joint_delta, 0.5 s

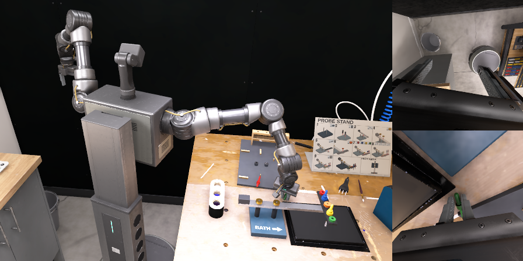R joints 110 56 123 92 56 -4 132, 253 -729 16, 35 -5 -94, 17 98 1, 17. L joints 159 10 118 116 19 44 131, 308 575 345, 0 0 -100, 0 -100 0, 110. Torso joints 781. Base. Camera -1000 -755 1083, 79 32 -51, 39 -92 2

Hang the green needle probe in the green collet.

R500500500499500501501488 B500500500
